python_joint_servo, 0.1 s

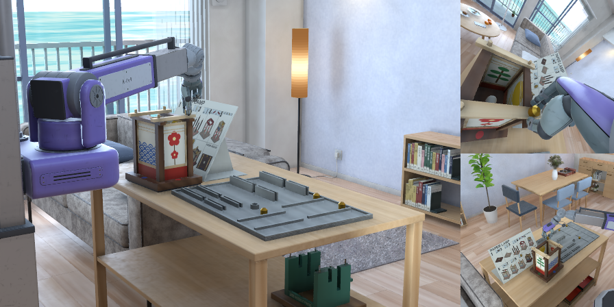R joints -33 95 185 20 -62 -37, 649 468 1049, 4 0 -100, 42 91 1, 22, tips 15 27 122, 24 64 123, 6 65 123, -8 29 65, -17 31 57. Torso joints 696. Base. Camera -507 -1617 1399, 53 82 -21, 84 -54 -1
arm.servo_j([-0.573, 1.652, 0.185, 0.350, -1.083, -0.650])
arm.gripper.move(0.022)
arm.move_thumb(0.015, 0.027, 0.122)
arm.move_index(0.024, 0.064, 0.123)
arm.move_middle(0.006, 0.065, 0.123)
arm.move_ring(-0.008, 0.029, 0.065)
arm.move_little(-0.017, 0.031, 0.057)
torso.move(0.696)
base.move(0.000, 0.000, 0.000)

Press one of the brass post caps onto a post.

arm.gripper.move(0.037)
arm.move_thumb(0.015, 0.022, 0.122)
arm.move_index(0.024, 0.074, 0.123)
arm.move_middle(0.006, 0.073, 0.123)
arm.move_ring(-0.009, 0.030, 0.074)
arm.move_little(-0.017, 0.031, 0.066)
